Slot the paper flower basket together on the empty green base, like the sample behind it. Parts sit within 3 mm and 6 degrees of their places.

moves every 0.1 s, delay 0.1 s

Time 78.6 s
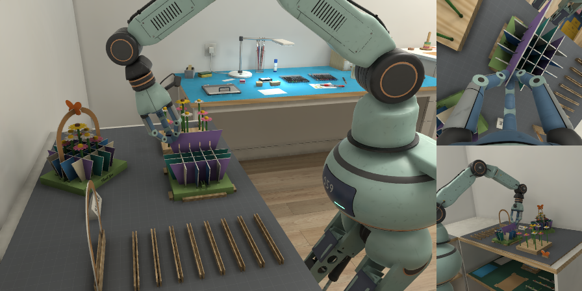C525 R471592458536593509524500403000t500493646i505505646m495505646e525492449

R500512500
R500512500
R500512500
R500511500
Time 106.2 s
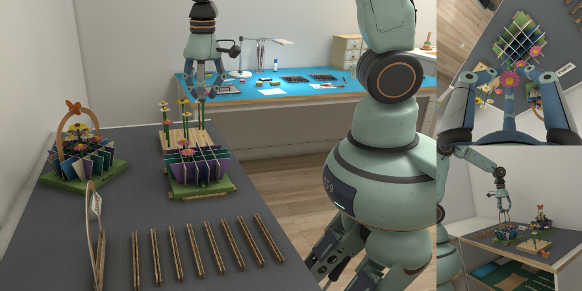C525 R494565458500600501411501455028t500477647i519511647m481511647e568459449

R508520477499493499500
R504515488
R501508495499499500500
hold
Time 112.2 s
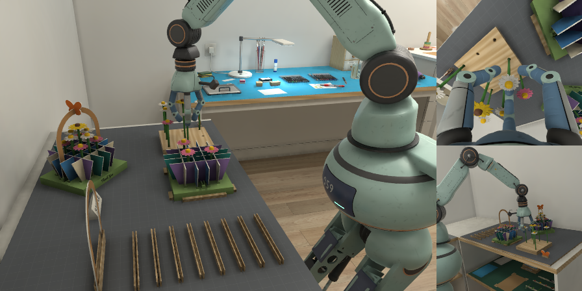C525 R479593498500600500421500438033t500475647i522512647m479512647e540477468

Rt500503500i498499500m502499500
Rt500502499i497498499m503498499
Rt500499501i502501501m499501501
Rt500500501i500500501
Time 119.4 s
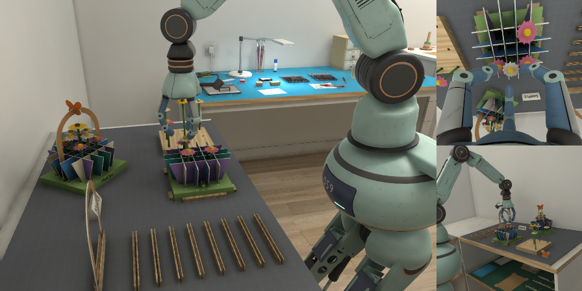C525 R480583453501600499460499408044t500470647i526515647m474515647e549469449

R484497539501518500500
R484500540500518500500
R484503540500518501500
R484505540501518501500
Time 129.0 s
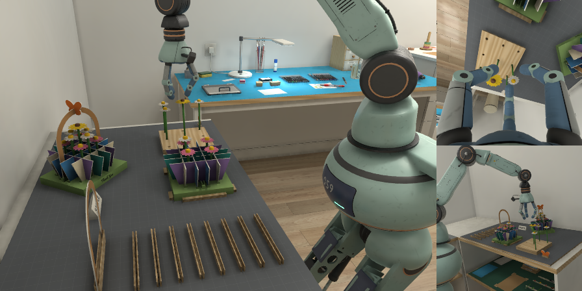C525 R470573502500600500400500491042t500471646i525515646m475515647e542476468

R473515543501502500500
R477523536500502501500
R483528525
R491529514501501501500
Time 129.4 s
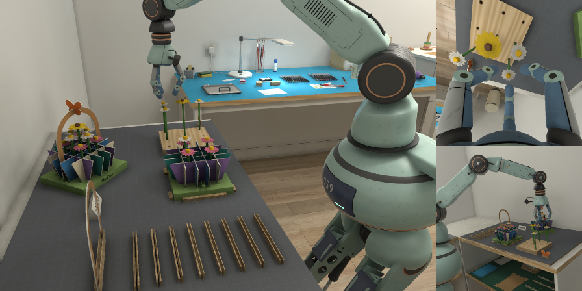C525 R459580520501600499400501493042t500471646i525515646m475515647e531491480

R497526505
R500521500
R500517499
R499509499
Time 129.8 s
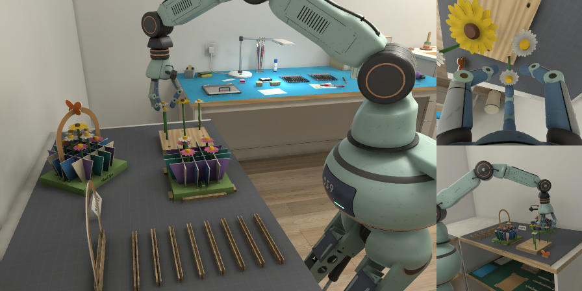C525 R457591524500600500400500494042t500471646i525515646m475515647e527498483

hold
R500500500
hold
hold
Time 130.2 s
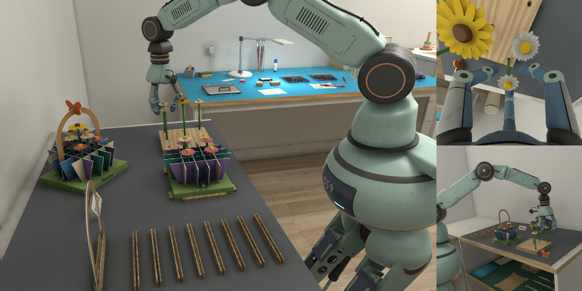C525 R457594524500600500400500494042t500471646i525515646m475515647e527499483

R501500500t500505500i496498500m505497500
R502500499
Rt500505500i496498500
Rt500504500i496498500m503498500
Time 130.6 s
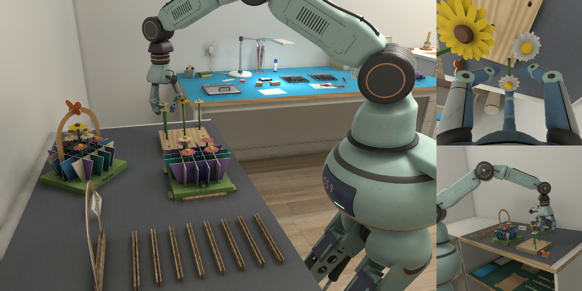C525 R457594524500600500400500494036t500474647i523513646m478513647e527499483

Rt500501500i498499500m503498499
Rt500505498i494496498m507496497
Rt500501499i498499499m502498499
Rt500504499i495497498m505497498
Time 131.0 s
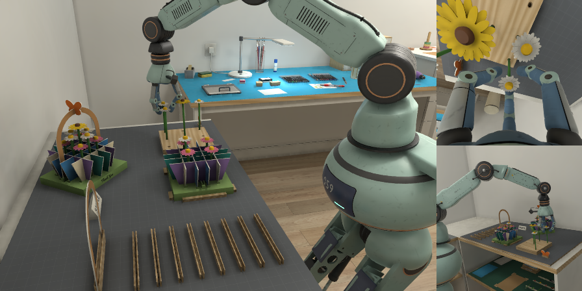C525 R457594524500600500400500494027t500478646i519511646m482511646e527499483

Rt500499501i500500501m499500501
Rt500502500i496498499m503498499
Rt500498501i502501502m496502502
R500499500i502501501
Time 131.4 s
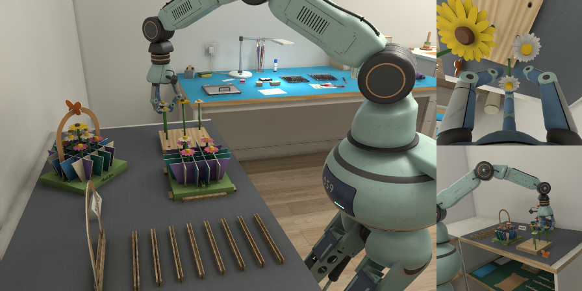C525 R457594524500600500400500494022t500480646i516510645m485509645e527499483

R500494500
R500488500
R501483500
R501478500
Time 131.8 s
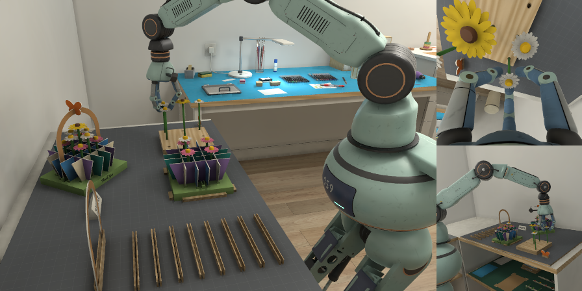C525 R457591524500600500400500494026t500479646i518511646m482510647e528498483

R500467500
R500457500
R500453500
R502453497
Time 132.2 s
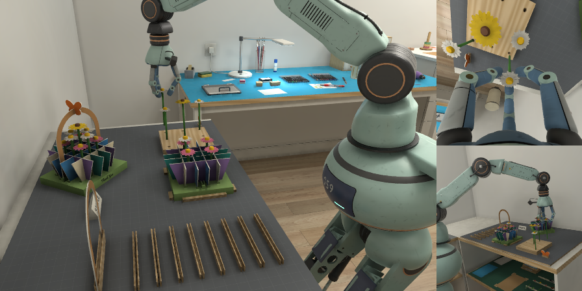C525 R457577524500600500400500494027t500478646i518511647m481511647e530493481

R508462487
R514470475500499499500
R520479463
R525486456499499500500
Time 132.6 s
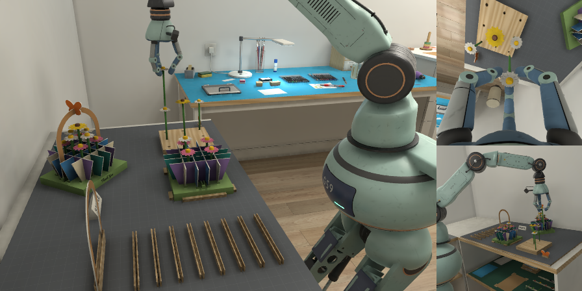C525 R461560518500600500400500494027t500478646i518511647m481511647e536484476

R527492454
R527496454
R527499452500499499500
R526501453
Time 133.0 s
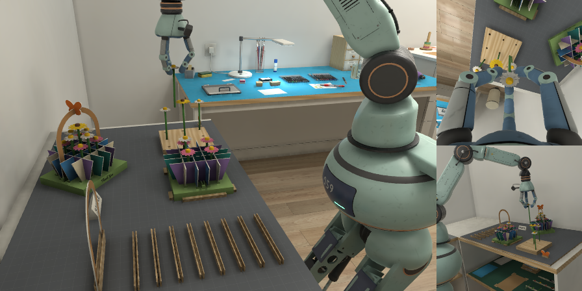C525 R472556498499600500400499493027t500478646i518511647m481511647e549470464

R526503453499499499500
R527505453
R526506454499499500500
R526507454
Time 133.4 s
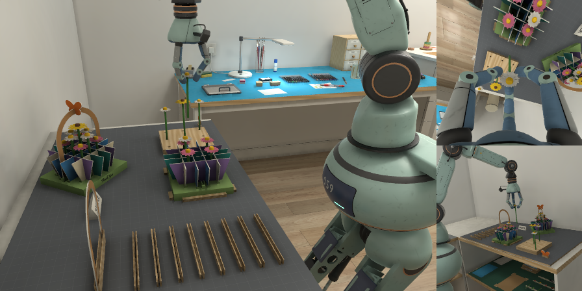C525 R483557477500600500400500491027t500478646i518511647m481511647e561462454

R524509457499499499500
R521510463
R515510474
R509509484
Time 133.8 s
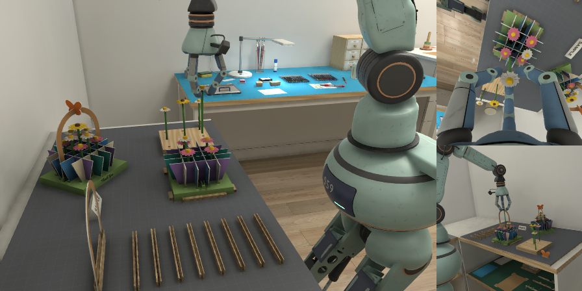C525 R493561458500600500400500490027t500478646i518511647m481511647e570459449

R504505493
hold
hold
hold
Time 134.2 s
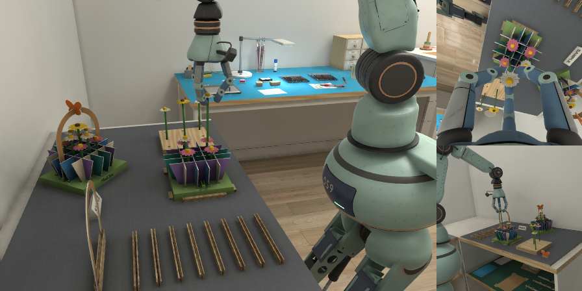C525 R496563454501600500400501490027t500478646i518511647m481511647e571458448

hold
hold
hold
R500508499
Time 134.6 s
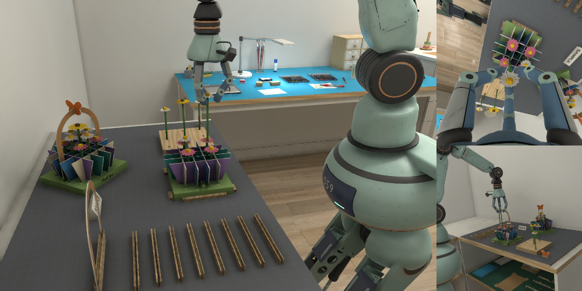C525 R496563454501600499400501490027t500478646i518511647m481511647e571458448

R500518499
R500528500
R500534500
R500535500
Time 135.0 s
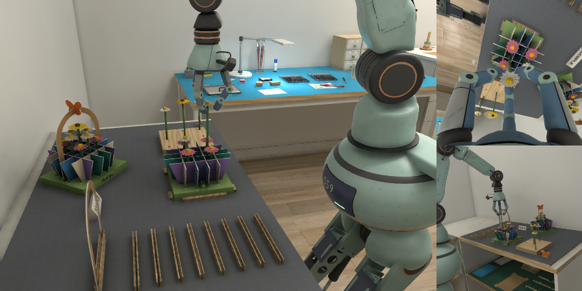C525 R496571454501600499400501490027t500478646i518511647m481511647e567460448

R501531499
R501523499
R500515500
R500511500
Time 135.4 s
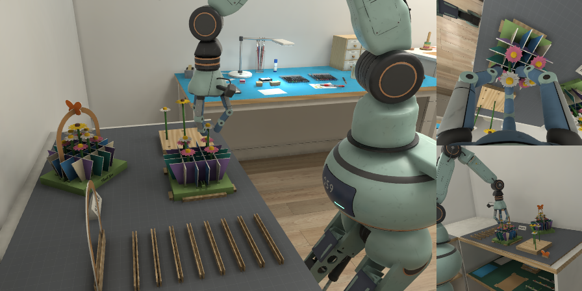C525 R496584454501600500400501490027t500478646i518511647m481511647e559463448

R500510500
R498509501
R497508502
R497505502
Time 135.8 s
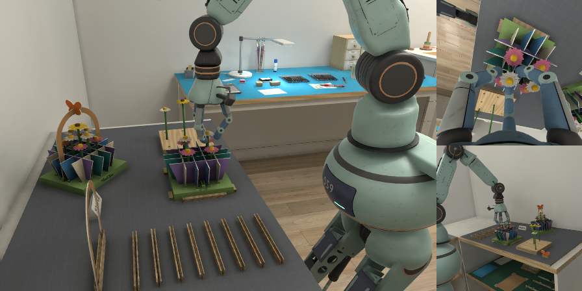C525 R495589454501600500400501490027t500478646i518511647m481511647e556465449

hold
hold
hold
Rt500495500i505503500m496503500
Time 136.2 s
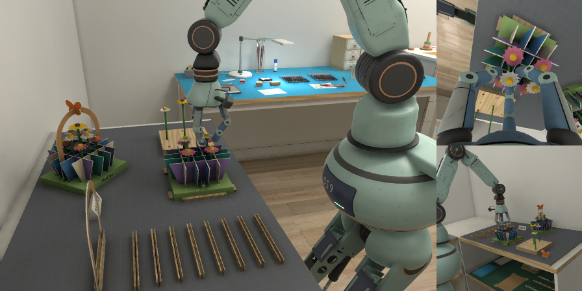C525 R495590454501600499400501490027t500478646i518511647m481511647e555465449

hold
hold
Rm498501500
hold
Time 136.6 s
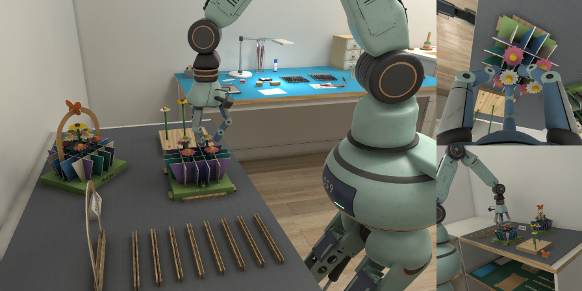C525 R495590454501600500400501490036t500474646i522513647m478513647e555465449

hold
hold
R499500501
hold
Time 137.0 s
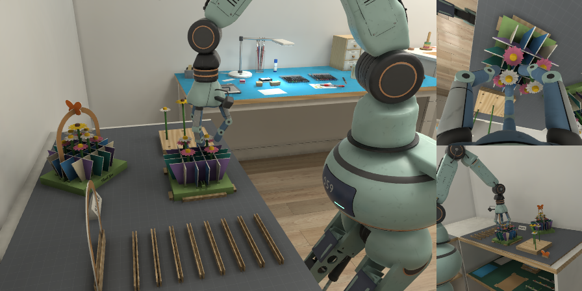C525 R495590454501600500400501490037t500474646i523513647m477513647e555465449

hold
hold
hold
R503500499
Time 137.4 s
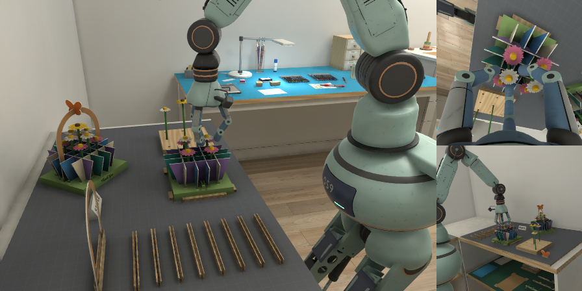C525 R494590455501600500400501490037t500474646i523513647m477513647e555465449

R505500497
R506500497
R505500497
R504500498
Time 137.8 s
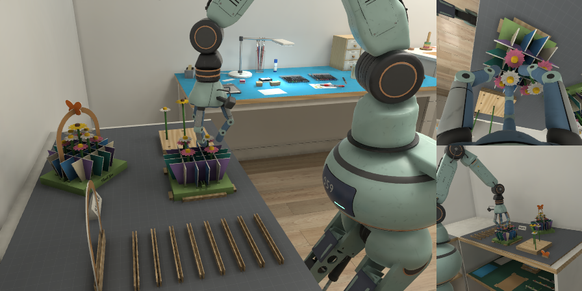C525 R496590454501600500400501490037t500474646i523513647m477513647e556465449

R503500499
hold
hold
hold
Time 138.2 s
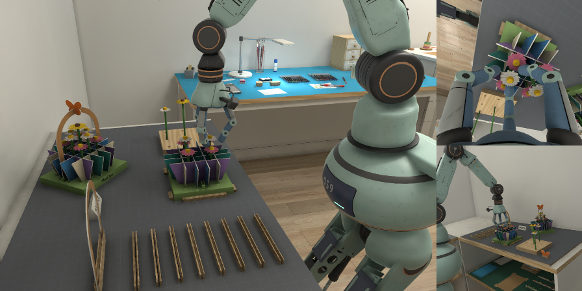C525 R497590453501600500400501490037t500474646i523513647m477513647e557464448

R500498500t500497500i502501500m498501500
R500496500
R500494500
R500491501
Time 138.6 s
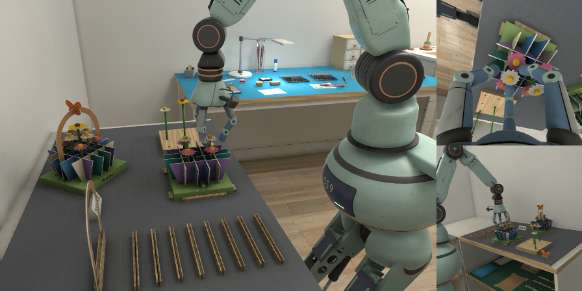C525 R497589453501600500400501490040t500471646i524514647m476514647e557464448

R499484504500499500500
R498478510500497500500
R496479524500494500500
R494484537501491500500
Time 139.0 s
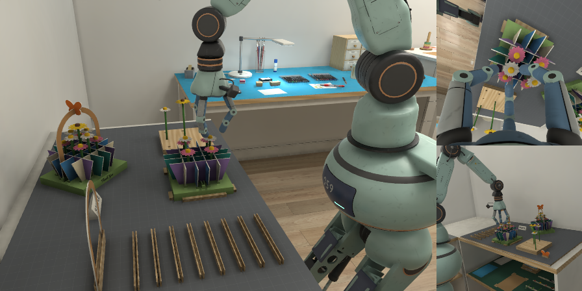C525 R497582455500600499401500488042t500471646i525514647m475514647e562462449

R492489547501488500500
R492493552500487500500
R492496553500487500500
R491499553501487500500
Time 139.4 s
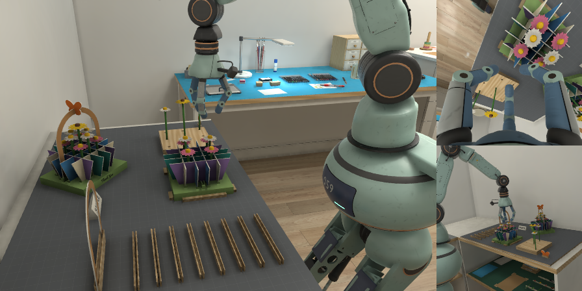C525 R494577474500600499404500472042t500471646i525514647m475514647e561462454

R491501553501488500500
R491502552501488500500
R492504553501487500500
R492506552501487500500
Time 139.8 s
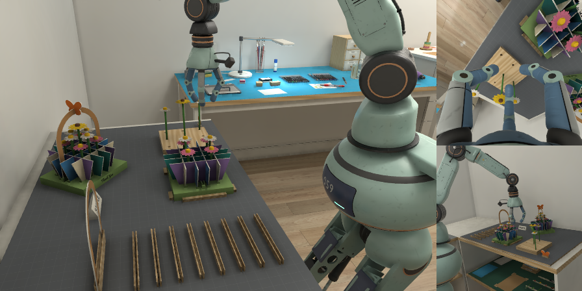C525 R491577498500600499411500454042t500471646i525514647m475514647e555466463

R492508551501487500500
R492510550501488501500
R493514545501490501500
R494518535501492500500
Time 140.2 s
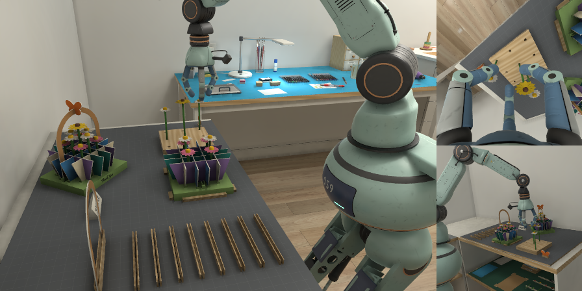C525 R488580521500600499422500437042t500471646i525514647m475514647e548474476

R496522520501495500500
R498523508
R500520502
R500516500
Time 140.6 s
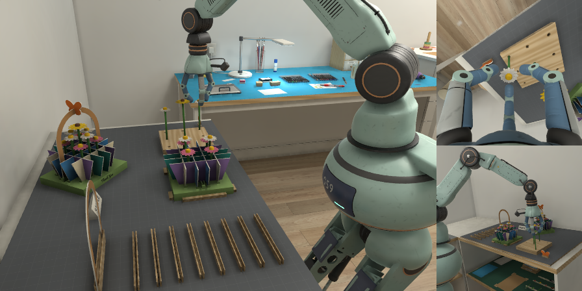C525 R486589531500600499427500431042t500471646i525514647m475514647e543481483

R500509499
R500503499
hold
hold
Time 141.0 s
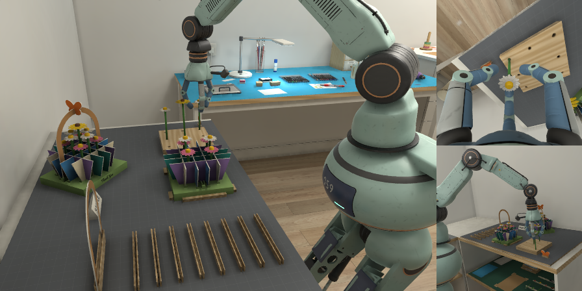C525 R486594531500600500427500431042t500471646i525514647m475514647e541483484

R500492500
R500484500
R500479500
R500478500
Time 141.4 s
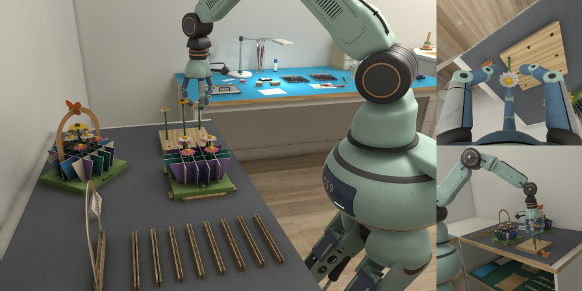C525 R486590531500600500427500431042t500471646i525514647m475514647e542481483

R500487500
R500495500
hold
hold
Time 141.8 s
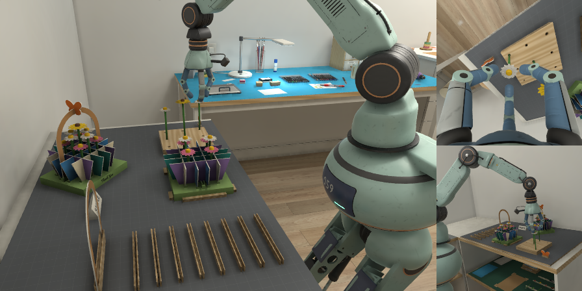C525 R487584531500600500427500431042t500471646i525514647m475514647e544479482

R501493495t500505500i496497500m505497500
R502486488
R504484475i496498500m505497500
R505485463t500505500i495498500m505497500
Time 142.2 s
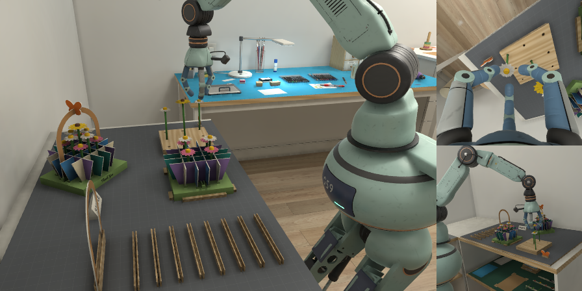C525 R487581529500600500427500432035t500474646i523513647m478513647e546477480

R507488455i495498500m505497500
R508491452t500504500i496497500m505497500
R508493451t500505500i496497500m505497500
R507495450i496497500m505497500
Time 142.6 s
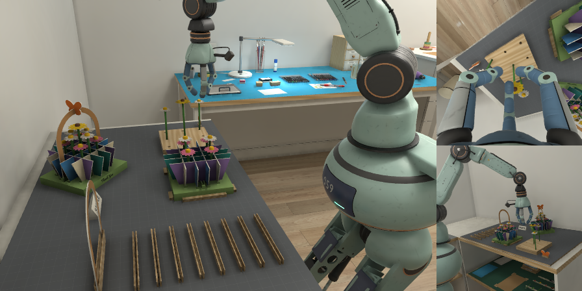C525 R489576510500600501427500432024t500479646i518510647m484509647e552469469

R507497450t500505500i495498500m505497500
R508498451t500505500i495497500m505497499
R508499451i495497500
R508500449t500505500i495497500
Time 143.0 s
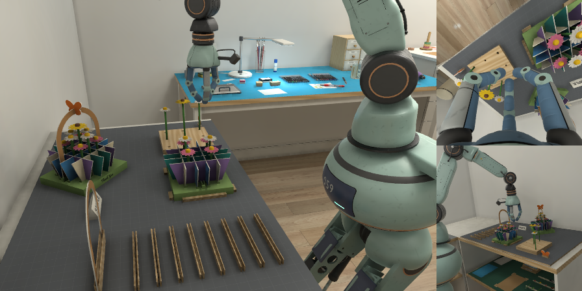C525 R492574488500600501427501432012t500485646i513507647m489506647e559464458

R507501450t500501500i498499499m502499499
R507502451t500503499i496498498m505497498
R507504456t500501499m501499499
R506505461t500503499i496498498m503498499
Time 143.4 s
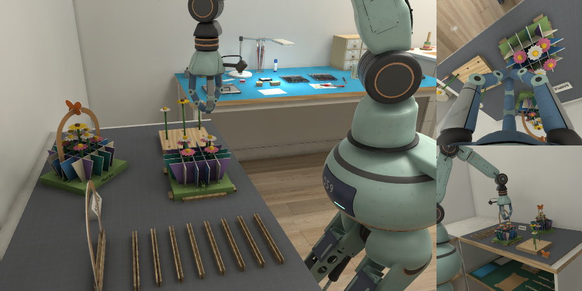C525 R495575466500600501427501432004t500489646i508505646m492504646e564461451

R504506473
R503506483m502499499
R501504492t500498501i502501501m499501501
Rt500501500i498499499m503499499
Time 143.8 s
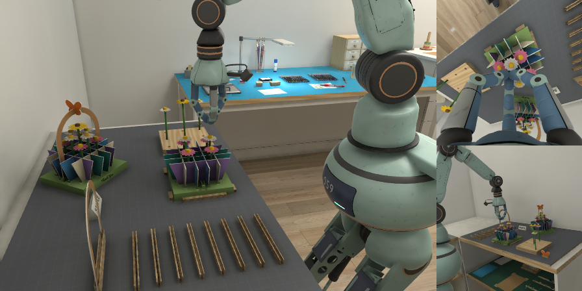C525 R497577453500600501427501432001t500490646i507504645m493503646e565461448

Rt500502499
hold
Rt500500501i501501501m498501501
hold
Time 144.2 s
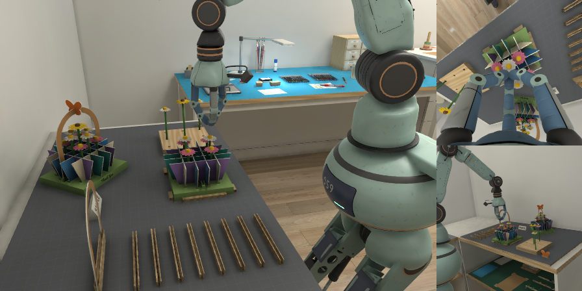C525 R497578453500600500427501432000t500491646i507504646m494503646e565461448

hold
hold
R500506500
R501512501
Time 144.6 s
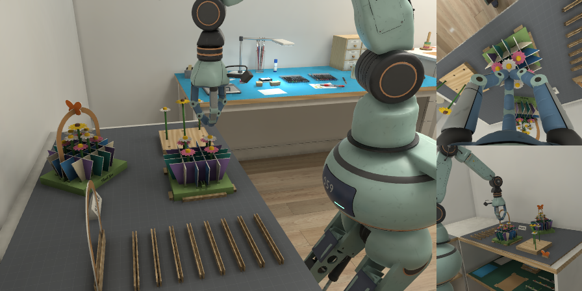C525 R497578453500600500427500432003t500490647i508505646m492504646e565461448

R501515501
R500515500
R500513500
R500510500
